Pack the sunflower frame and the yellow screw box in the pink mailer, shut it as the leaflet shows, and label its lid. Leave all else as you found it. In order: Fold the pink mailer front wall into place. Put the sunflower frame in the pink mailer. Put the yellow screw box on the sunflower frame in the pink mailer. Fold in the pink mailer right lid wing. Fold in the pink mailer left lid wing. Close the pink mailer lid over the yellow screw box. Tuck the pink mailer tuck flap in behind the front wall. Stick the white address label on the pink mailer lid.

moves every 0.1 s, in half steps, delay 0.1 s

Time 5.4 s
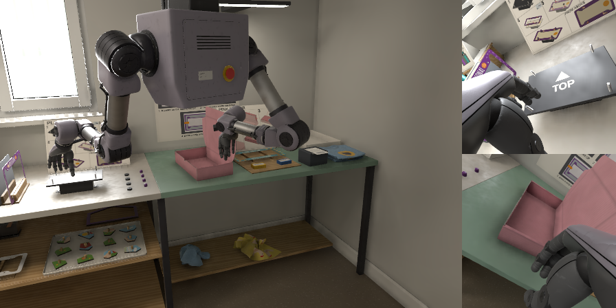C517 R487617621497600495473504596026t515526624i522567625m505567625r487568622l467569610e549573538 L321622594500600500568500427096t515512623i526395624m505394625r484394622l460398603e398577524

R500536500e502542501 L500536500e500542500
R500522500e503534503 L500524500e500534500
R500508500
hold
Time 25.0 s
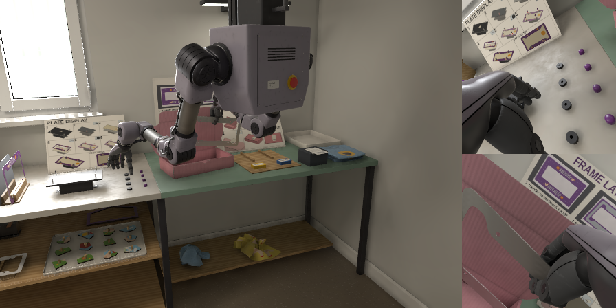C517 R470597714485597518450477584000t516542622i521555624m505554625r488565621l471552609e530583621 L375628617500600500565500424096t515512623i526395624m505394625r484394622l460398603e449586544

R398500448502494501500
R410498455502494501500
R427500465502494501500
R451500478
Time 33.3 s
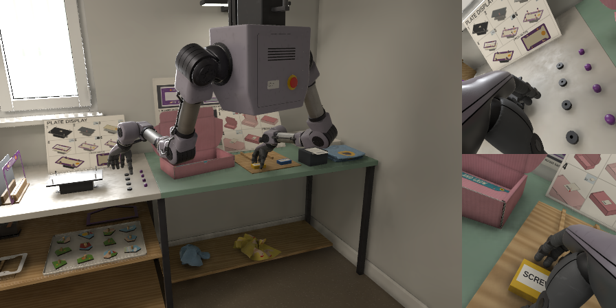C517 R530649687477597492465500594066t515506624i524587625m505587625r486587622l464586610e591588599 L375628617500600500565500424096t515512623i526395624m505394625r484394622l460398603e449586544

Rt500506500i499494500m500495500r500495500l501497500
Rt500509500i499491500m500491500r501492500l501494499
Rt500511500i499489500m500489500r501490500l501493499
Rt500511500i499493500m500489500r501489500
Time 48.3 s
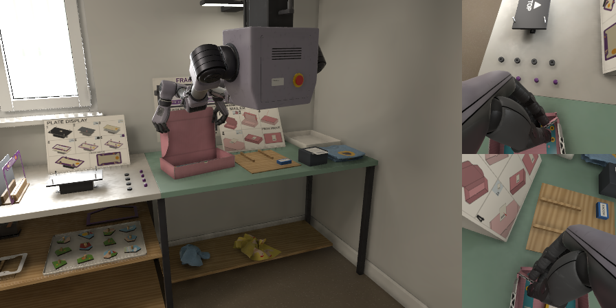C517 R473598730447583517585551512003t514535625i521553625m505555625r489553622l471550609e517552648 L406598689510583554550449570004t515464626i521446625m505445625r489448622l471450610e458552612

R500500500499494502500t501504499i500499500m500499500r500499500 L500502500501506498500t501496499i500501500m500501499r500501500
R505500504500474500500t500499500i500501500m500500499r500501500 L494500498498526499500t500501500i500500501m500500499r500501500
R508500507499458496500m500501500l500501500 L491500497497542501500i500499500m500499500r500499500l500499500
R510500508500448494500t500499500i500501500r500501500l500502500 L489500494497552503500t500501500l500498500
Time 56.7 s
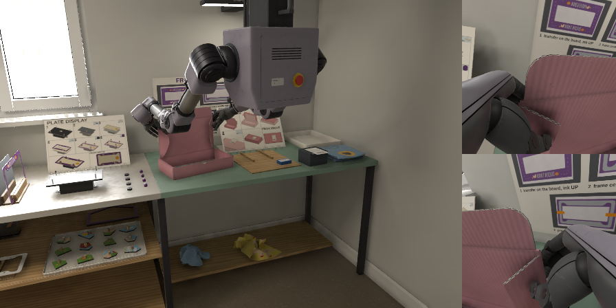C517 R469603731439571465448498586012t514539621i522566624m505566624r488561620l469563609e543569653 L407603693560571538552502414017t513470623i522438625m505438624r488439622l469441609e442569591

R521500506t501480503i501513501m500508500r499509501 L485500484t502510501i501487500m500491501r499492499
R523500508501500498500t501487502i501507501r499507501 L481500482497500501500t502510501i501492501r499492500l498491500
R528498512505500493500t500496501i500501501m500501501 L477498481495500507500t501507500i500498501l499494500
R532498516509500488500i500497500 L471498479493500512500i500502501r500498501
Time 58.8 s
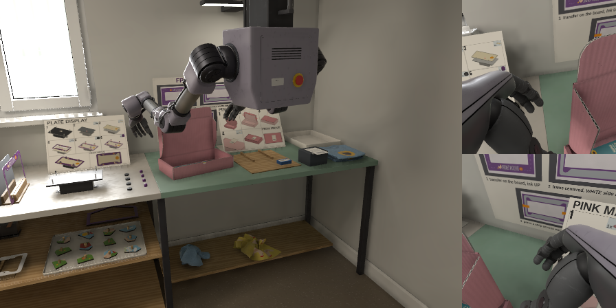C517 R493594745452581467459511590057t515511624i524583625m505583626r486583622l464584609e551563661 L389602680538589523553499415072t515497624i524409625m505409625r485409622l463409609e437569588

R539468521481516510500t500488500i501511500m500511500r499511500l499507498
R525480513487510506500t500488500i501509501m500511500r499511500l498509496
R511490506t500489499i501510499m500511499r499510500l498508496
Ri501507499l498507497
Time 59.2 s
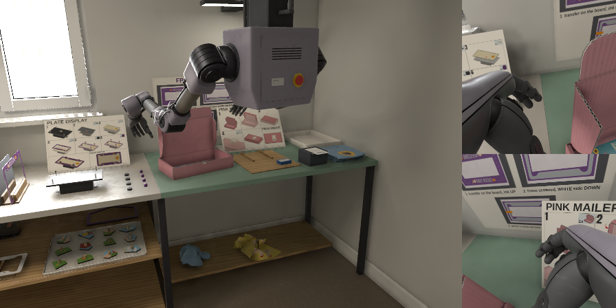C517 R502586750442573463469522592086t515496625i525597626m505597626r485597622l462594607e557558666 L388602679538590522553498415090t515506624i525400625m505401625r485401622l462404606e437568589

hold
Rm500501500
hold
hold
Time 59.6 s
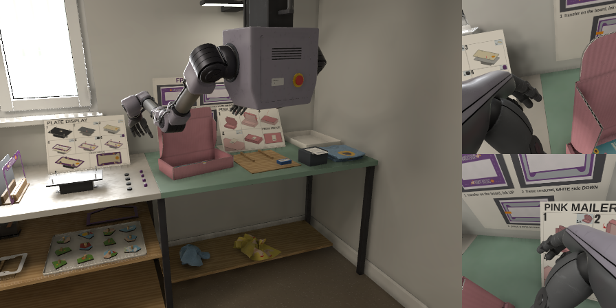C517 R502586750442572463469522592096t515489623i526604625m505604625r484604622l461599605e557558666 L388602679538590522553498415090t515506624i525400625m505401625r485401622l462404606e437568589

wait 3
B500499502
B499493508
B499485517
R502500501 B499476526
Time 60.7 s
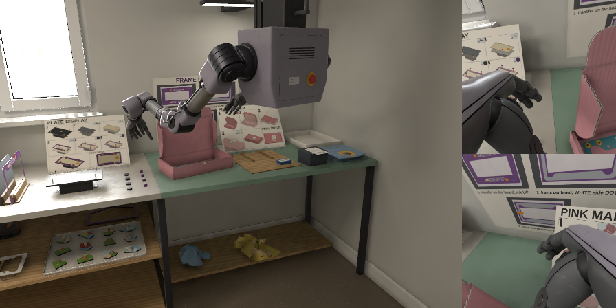C517 R492586753447572456457523587096t515489623i526604625m505604625r484604622l461599605e557558676 L388602668535590527564498423090t515506624i525400625m505401625r485401622l462404606e446568585

B499444561
B499438568
B499436571
B499433574
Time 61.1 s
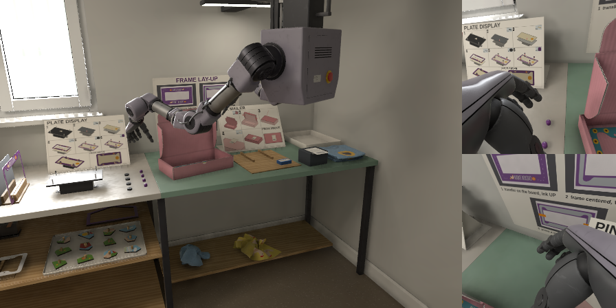C517 R477586755457572446441523578096t515489623i526604625m505604625r484604622l461599605e556558691 L391602652529590533577498437090t515506624i525400625m505401625r485401622l462404606e463568582

B500430577
B500430577
B500430577
B500430578
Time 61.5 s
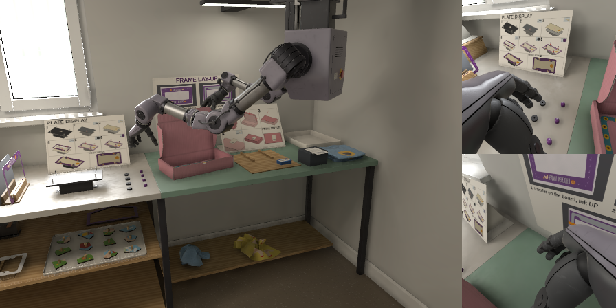C517 R458586754471572438425523562096t515489623i526604625m505604625r484604622l461599605e549558710 L398602634521590539590498456090t515506624i525400625m505401625r485401622l462404606e484568582

B499433574
B499434573
B499438569
B499443562
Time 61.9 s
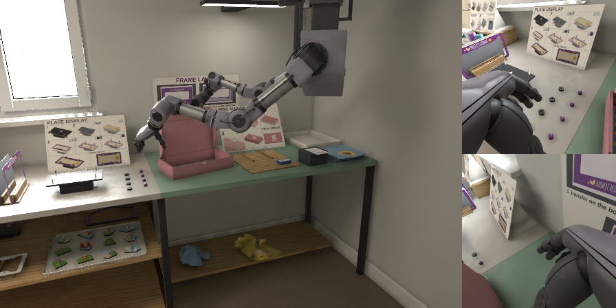C517 R440586748486572433413523543096t515489623i526604625m505604625r484604622l461599605e539558726 L409602618511590543597498478090t515506624i525400625m505401625r485401622l462404606e505568587

B499449556
B499454551
B499460544
B499468535
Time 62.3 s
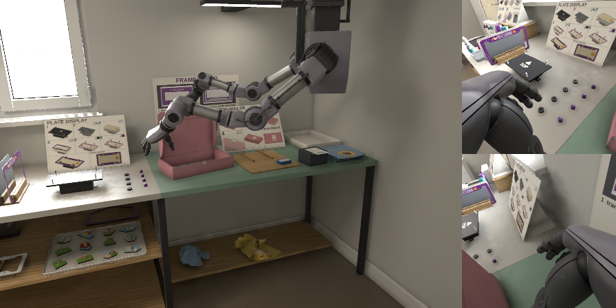C517 R428586742497572431407523528096t515489623i526604625m505604625r484604622l461599605e529558737 L419602609504590544600498494090t515506624i525400625m505401625r485401622l462404606e520568594

B499475528
L501500498 B499483519
B499492509
hold
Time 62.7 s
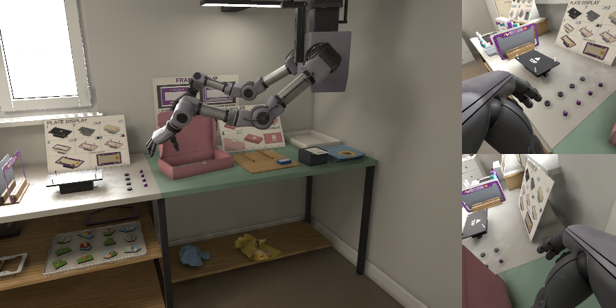C517 R423586739502572431405523521096t515489623i526604625m505604625r484604622l461599605e523558742 L424602605501590544600498502090t515506624i525400625m505401625r485401622l462404606e527568599

hold
hold
hold
R506512500495506496500 L511506510502506501500
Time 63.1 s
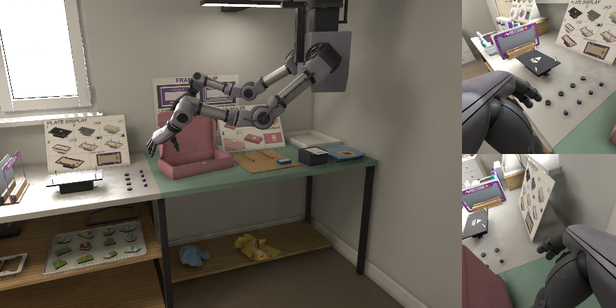C517 R423586738502572431405522521096t515489623i526604625m505604625r484604622l461599605e523558742 L424602604501590544600498502090t515506624i525400625m505401625r485401622l462404606e527568599

R513528500488514493500 L524512521503514503500
R523552502477522487500 L543522539505526504500
R527566501470530483500 L559528555506536506500
R527568501468532482500 L574536571508546507500
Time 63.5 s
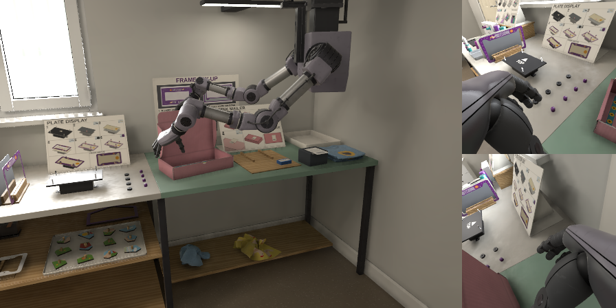C517 R426594738497563423410532529096t515489623i526604625m505604625r484604622l461599605e526563743 L431605611505589546599501487090t515506624i525400625m505401625r485401622l462404606e530572599

R525558501473528486500 L584542579508550507500
R516542502482520491500 L586544584510554508500
R510522502491510495500 L588544585512554509500
R502508501496504499500 L586542584512556509500
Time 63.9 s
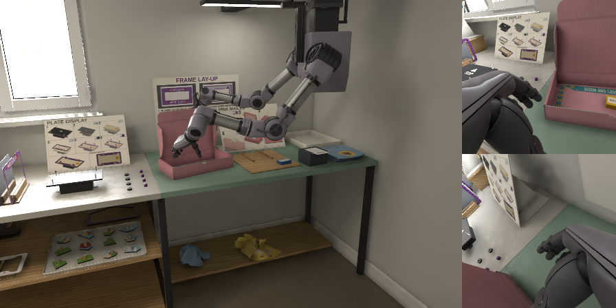C517 R430604738488550414420546538096t515489623i526604625m505604625r484604622l461599605e535571745 L450615628517587547587509452090t515506624i525400625m505401625r485401622l462404606e540581602

R500502500 L586542584510554508500
L578538577508548507500
L565532566508542507500
L549524547507532505500
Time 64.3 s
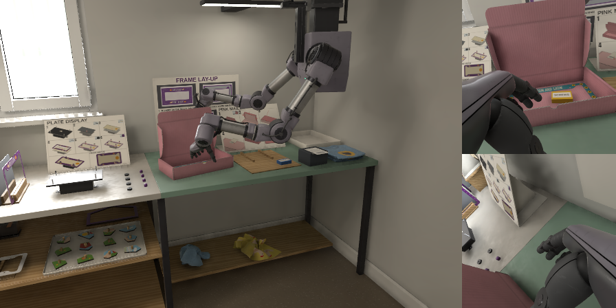C517 R430605738487549414420547538096t515489623i526604625m505604625r484604622l461599605e536572745 L468623645529585544563518424090t515506624i525400625m505401625r485401622l462404606e547586609

L531516531504520501500
L514508514502510501500
hold
L500498500
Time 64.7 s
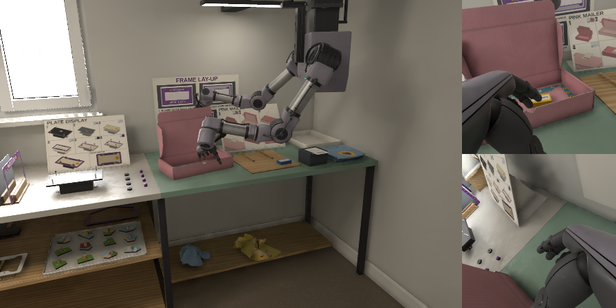C517 R430605738487549414420546538096t515489623i526604625m505604625r484604622l461599605e536572745 L474626650532585542552521417090t515506624i525400625m505401625r485401622l462404606e549587613

hold
L500502500
R501498496 L501510504
R502496490 L501520509502500501500
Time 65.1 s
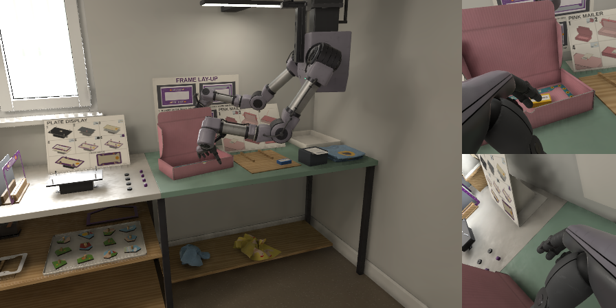C517 R430604738487549414420546538096t515489623i526604625m505604625r484604622l461599605e536572745 L474626650533585542552521417090t515506624i525400625m505401625r485401622l462404606e548587613

R503496480 L502536518504500501500
R506496472502500501500 L500548523505500504500
R509496463 L499554527505500504500
R515496452504502501500 L501556528505500504500
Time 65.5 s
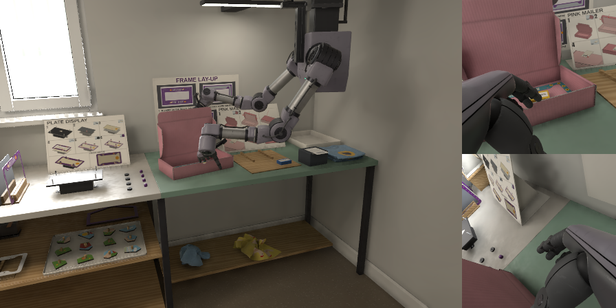C517 R431603733487550414420546539096t515489623i526604625m505604625r484604622l461599605e537574743 L474635655531584545552524418090t515506624i525400625m505401625r485401622l462404606e548586615

R519502447503502503500 L498542523
R522508444503500503500 L498526516501500503500
R525514443 L497514509
R529522443503500503500 L499508504
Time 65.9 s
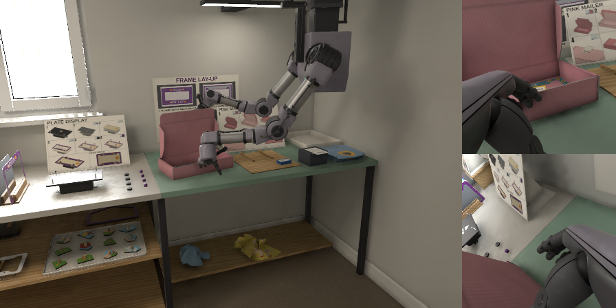C517 R435604722485552416420543541096t515489623i526604625m505604625r484604622l461599605e542580736 L474643659530583546551527418090t515506624i525400625m505401625r485401622l462404606e545584617

R529532449505500504500 L499504502500500500500
R528540453507500505500t500501500r500501500
R523548459509500505500
R519556466511500506500 L503500499
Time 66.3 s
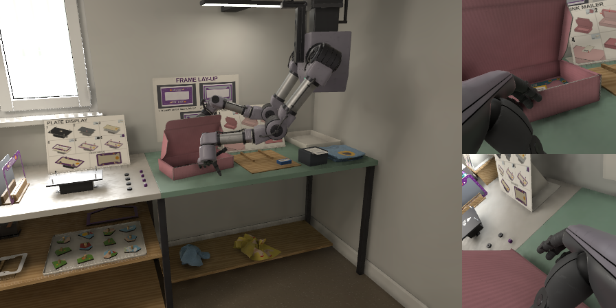C517 R441611711483555418419539543096t516489623i526604625m505604625r484604622l461599605e549587727 L473643660530583547551528418090t515506624i525400625m505402625r485401622l462404606e544584617

R515558476511500506500 L506496489498500499500m500498500
R512558485509500505500t498501500 L513490477496500499500
R507554492509500505500 L521480459493500495500
R504550499509500505500t497502500 L528466446490500492500
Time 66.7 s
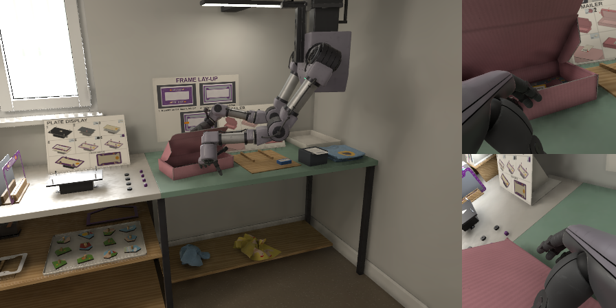C517 R443623707482559422417533545096t517489623i526604625m505604625r484605622l461599605e554590721 L475642656530584545551526418090t515506624i525400625m505400625r485401622l462404606e546585616

R502542505507500505500 L526442446488500491500
R502534507507500505500t496503500 L520424456486500491500m500501500
R502530507507500505500 L508418484488502491500
R502528505509500505500 L494422511492502493500
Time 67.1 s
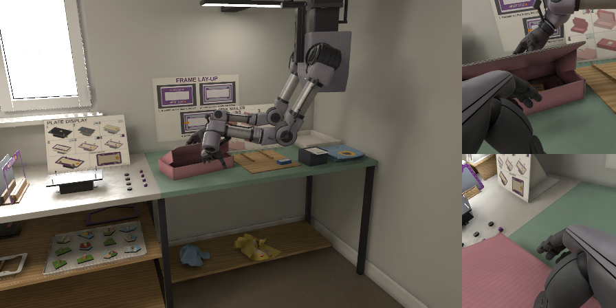C517 R444630708480562424416529546096t517489623i526604625m505604625r484605622l461599605e555590720 L480629645535586537553515416090t515506624i525400625m505400625r485401622l462404606e554590612

R503524503509500505500t496503500 L483442534494502494500
R504520501t496504500 L482466544495500496500
R504516499504500501500 L485490541
R503512499504500501500t496504500 L488502534499500497500r500497499
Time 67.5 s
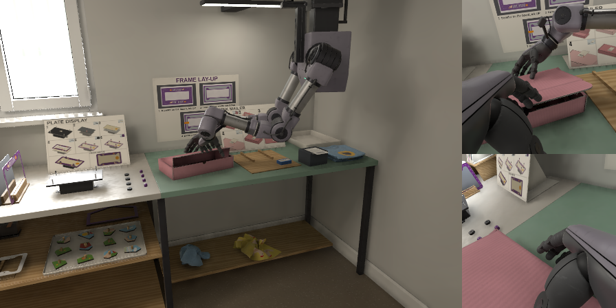C517 R444634708479565427415525547096t516491623i526604625m505604625r484605622l461599605e556591719 L477618652538586533553509416090t515506624i525400625m505401625r485404623l462404606e550587619

L493504519
R500504500
Rt497502501 L500502500
hold
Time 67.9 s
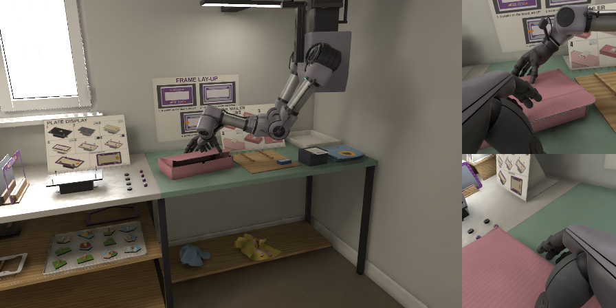C517 R444635708478565427415524547096t515492623i526604625m505604625r484605622l461599605e557591718 L476619656539586533553508416090t515506624i525400625m505401625r484400622l462404606e548585622

hold
hold
Rt498502500
hold
hold
Rt499501500
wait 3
Rt499501500
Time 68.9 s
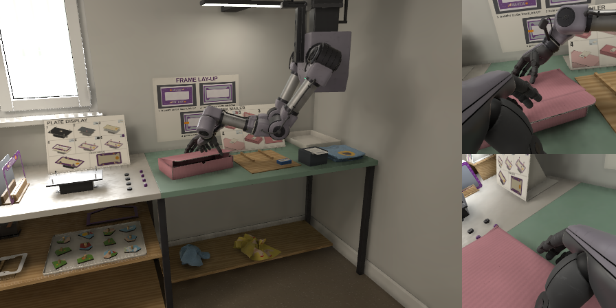C517 R444635708478565427415524547096t515493623i526604625m505604625r484605622l461599605e557591718 L476619656539586533553508416090t515506624i525400625m505401625r484400622l462404606e548585622

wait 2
Rt500501500 L501508498
R500504500502500501500 L501516498500502500500
R501504496504502501500t500502501 L503528497
R502506494 L503540497
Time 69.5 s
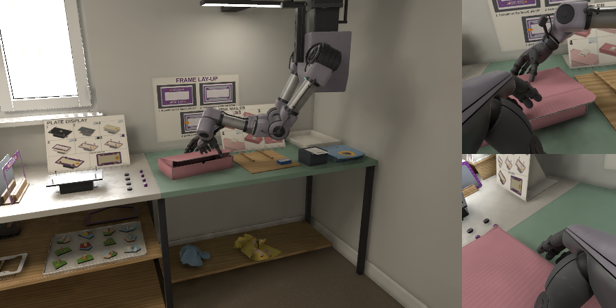C517 R444635708478566428415524548096t516492623i526604625m505604625r484605622l461599605e557591718 L476621656539586533552508415090t515506624i525400625m505401625r484400622l462404606e548585622

R503506492501502503500 L504554495
R502506494t499501500 L504560495501502503500
R501504496t500497500i500499501 L504562495
R501502496t500495500i500498501 L504562495504500501500
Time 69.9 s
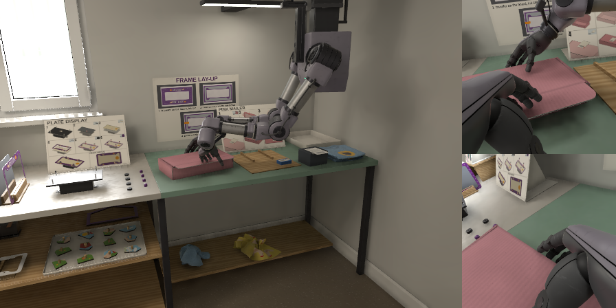C517 R444636707476566429416522549095t515495624i526605624m505604625r484605622l461599605e558591717 L476633655538586533551510415090t515506624i525400625m505401625r484400621l462404606e548585620

R501502496 L505560493504500501500r500501501
R503502497 L506562494502498501500
L503552503502498501500
L503538510504500501500r500496500
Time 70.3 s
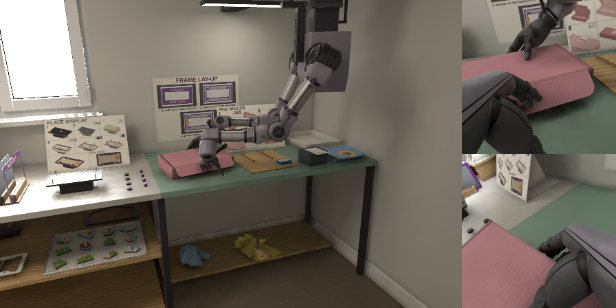C517 R444636706476566429416523549096t516489623i526604625m505604625r484605622l461599605e558591716 L476644653536586537551515415090t515506624i525400625m505401625r485405622l462404606e547585617

L496518518508500503500r499493500
R500500500498500499500t498500500 L493506521509500503500r499492499
R502500501497500497500 L491498524509502503500r499491499
R500500500495500496500t497500500 L489488526509502503500r499489498l499497499
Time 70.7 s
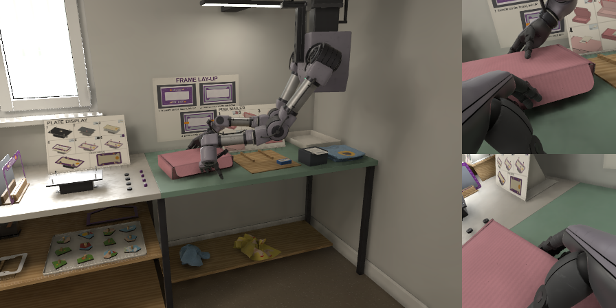C517 R445636707477566428416523549096t516490624i526607624m505607625r484605622l461599605e558591717 L475647656532585542551522417090t515506624i525400625m505401625r485407623l462405607e545584616

R499498497491498495500i499494502 L489478526509502503500r499487498l499496498
R501496498488498493500t499500500i499493503m500495502r500499500 L490470522509502503500r499485497
R500496500484498492500t501500500i499492503m500494502 L491466520508502503500r498484497
R498496499484498490500i499491503m500493502 L493464519505502504500r498483497
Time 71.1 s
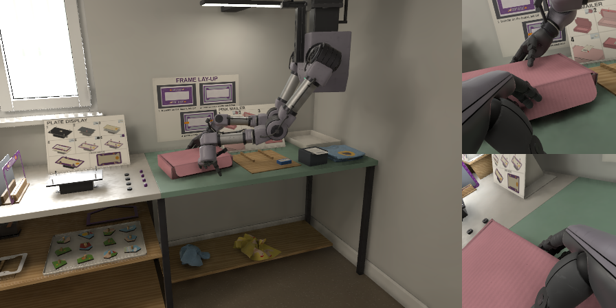C517 R444635708479562424417530548096t514490624i526608623m505609624r484606622l461599605e556591719 L473643659530583547550528418090t515506624i525400625m505401625r485407623l461403606e544584616

R499498497486498491500i499491503m500492501r500497500 L491462518506502502500r498482496
R501498496488498493500i499491503 L492464516506502502500r498481496l500501500
R501500496491498495500i499491503m500492501 L495470515r498483496l500501501
L498480512
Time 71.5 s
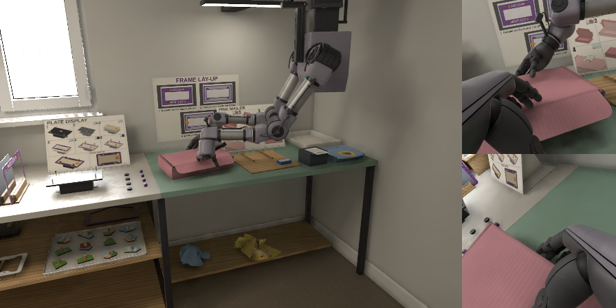C517 R444634708482556419419538544096t515490624i525601626m505602625r484604621l461599605e554590722 L472635662527582550549532419090t515506624i525400625m505401625r484391619l461402605e546585618

R501502498500500500500i500499500m500502500r500501500 L497488509r501507502l500502501
R501506496503500503500m500504500 L495496507r501511503
R503510497507498505500i500501500 L499506502r501511503
R504512495511498506500i500503499 L500510500r501506501
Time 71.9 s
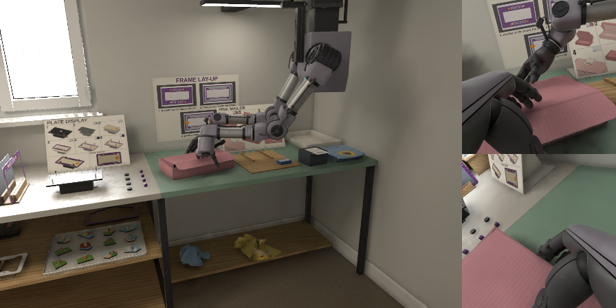C517 R444635708481557420418537545096t515490624i525599626m505603626r484604621l461599605e554590722 L471633664528582550549532419090t515506624i525400625m505401625r484396621l462404606e545584619

R504514495511500506500i500504499 L503510499497500497500r500504501
R501512496511500506500i500504499 L503508497
R501510498511500506500i500504499 L501504496496500499500
R500508500509500505500 L502500494496500499500r500504500l500499500
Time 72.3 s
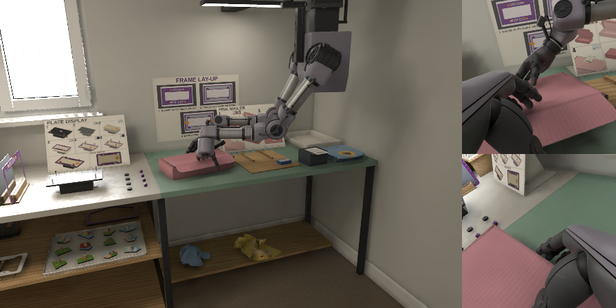C517 R444638707479562424417529547096t515490624i526602625m505604626r484604621l461599605e556590719 L471635664529582549550530419090t515506624i525400625m505401625r484399622l462404606e544583619

R499506502507500505500 L505496491497500497500
R499504504507500505500 L506494489497500497500
R499504504507500505500 L504492482
R499504504507500505500 L502488477500500500500
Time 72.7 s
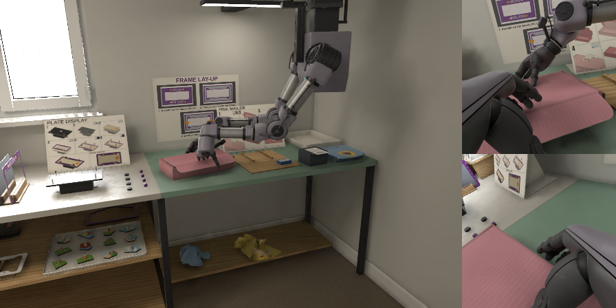C517 R444639708477565428416524548096t516489623i526604625m505604626r484604621l461599605e556591718 L472634661530583547550528418090t515506624i525400625m505401625r485402621l461403606e545584619

R499506502508500503500 L499486472502500501500r500499500
R499506502506500502500 L498484471504502501500
R499504502505500504500t497503501 L495484473r500498500
Rt496504501 L494484476502500501500
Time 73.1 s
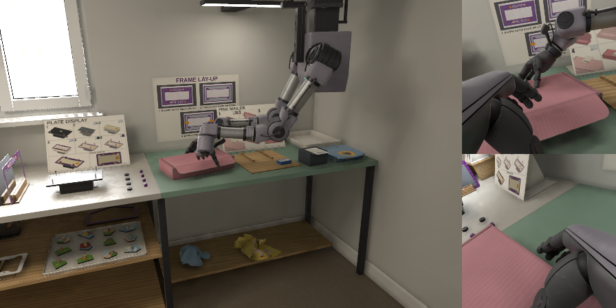C517 R444639708476568431415520549096t518486623i526604625m505604626r484604621l461599605e557591717 L472631655530583548549529418090t515506624i525400625m505401625r485402621l461403606e546585615

R502506501504500501500t496506501 L496490482502500501500
Rt495507502 L499494491502500501500
L499498496
R503506499501500503500t494509502 L501500498
